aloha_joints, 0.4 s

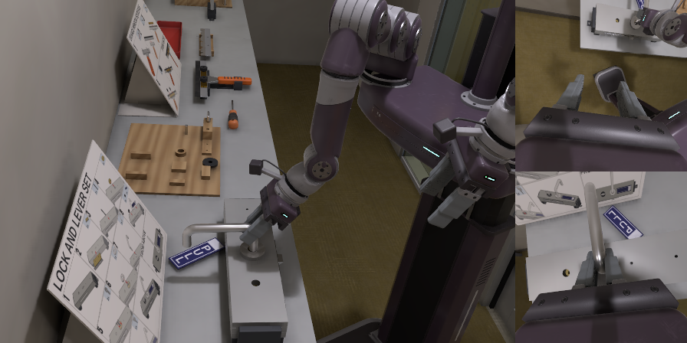R joints -31 70 -13 116 64 -32 171, 494 -51 128, 53 -24 -82, -42 -91 -1, 18. L joints 28 -6 22 121 31 44 98, 348 255 380, 22 -29 -93, -53 -84 14, 60. Torso joints 892. Base. Camera 969 685 879, -46 -69 -56, -86 50 8
[0.495, -0.101, 0.383, 2.116, 0.541, 0.762, 1.711, 0.63, -0.542, 1.219, -0.219, 2.025, 1.119, -0.559, 2.976, 0.20, 0.892, 0.000, 0.000, 0.000]

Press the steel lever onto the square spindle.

[0.498, -0.104, 0.383, 2.118, 0.541, 0.763, 1.708, 0.63, -0.555, 1.221, -0.214, 2.028, 1.132, -0.563, 2.975, 0.00, 0.891, 0.000, 0.000, 0.000]
